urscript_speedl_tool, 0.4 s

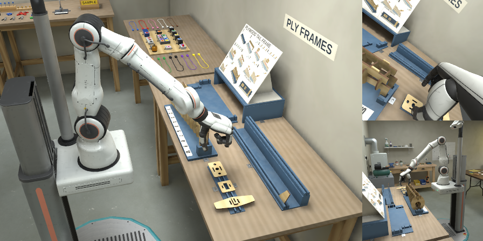R 146 921 1168, 2 100 1, 97 -2 26, 46, tips 22 20 176, 21 113 178, 9 62 105, -14 57 94, -31 55 84. Base. Camera 1051, 0 56 83, 100 0 0

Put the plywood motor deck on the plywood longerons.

speedl(in_tool([-0.053, -0.003, 0.133, 0.01, 0.00, 0.00]), a=5)
rq_move(169)
set_thumb([0.000, 0.000, 0.000])
set_index([0.000, 0.000, 0.000])
set_middle([0.000, 0.000, 0.000])
set_ring([0.000, 0.000, 0.000])
set_little([0.000, 0.000, 0.000])
set_base([0.000, 0.000, 0.000])
